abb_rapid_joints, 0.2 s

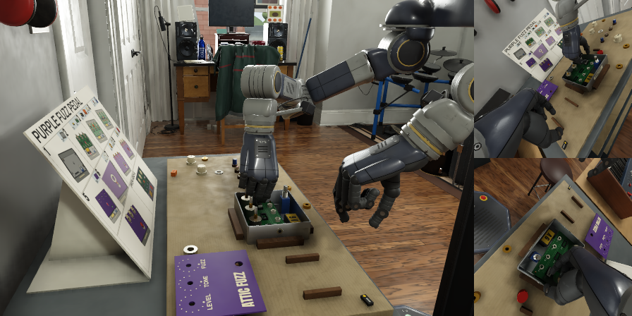R joints 13 65 -67 77 63 -93 -35, 492 -30 62, 6 -44 -90, 3 90 -44, 11, tips 16 28 124, 15 65 125, 6 43 74, -10 40 66, -21 39 60. L joints 81 57 -74 128 63 -83 11, 397 226 134, 2 -2 -100, -91 42 -3, 15, tips 15 -26 124, 16 -69 125, 7 -43 74, -10 -40 66, -22 -39 60. Torso joints 486. Base. Camera 669 680 405, -17 -93 -34, -99 17 1
T_ROB_R: MoveAbsJ [12.7,65.4,-66.9,76.7,63.0,-93.5,-34.7], vmax, fine, tool0;
T_ROB_R: g_MoveTo 10.9;
T_ROB_R: Set_thumb [15.6,28.3,124.2];
T_ROB_R: Set_index [15.3,64.9,125.5];
T_ROB_R: Set_middle [6.2,43.5,74.1];
T_ROB_R: Set_ring [-9.9,39.9,65.8];
T_ROB_R: Set_little [-21.5,39.2,59.7];
T_ROB_L: MoveAbsJ [80.6,57.1,-74.5,127.8,62.7,-82.6,10.9], vmax, fine, tool0;
T_ROB_L: g_MoveTo 15.2;
T_ROB_L: Set_thumb [15.3,-25.7,124.3];
T_ROB_L: Set_index [15.6,-68.7,125.1];
T_ROB_L: Set_middle [6.5,-43.2,74.3];
T_ROB_L: Set_ring [-10.0,-39.9,65.6];
T_ROB_L: Set_little [-21.6,-39.4,59.6];
Set_torso [486.3];
Set_base [0.0,0.0,0.0];

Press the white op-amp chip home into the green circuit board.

T_ROB_R: MoveAbsJ [12.7,65.0,-67.2,76.4,62.6,-93.0,-34.9], vmax, fine, tool0;
T_ROB_R: g_MoveTo 11.1;
T_ROB_R: Set_thumb [15.5,28.4,124.3];
T_ROB_R: Set_index [15.0,65.1,125.6];
T_ROB_R: Set_middle [6.5,43.7,73.7];
T_ROB_R: Set_ring [-9.9,39.8,65.8];
T_ROB_R: Set_little [-21.3,39.2,59.8];
T_ROB_L: MoveAbsJ [80.5,57.1,-74.5,127.7,62.6,-82.6,10.9], vmax, fine, tool0;
T_ROB_L: g_MoveTo 15.1;
T_ROB_L: Set_thumb [15.2,-25.8,124.3];
T_ROB_L: Set_index [15.5,-68.5,125.1];
T_ROB_L: Set_middle [6.5,-43.4,74.0];
T_ROB_L: Set_ring [-10.0,-39.9,65.8];
T_ROB_L: Set_little [-21.4,-39.4,59.4];
Set_base [-0.1,0.0,0.0];
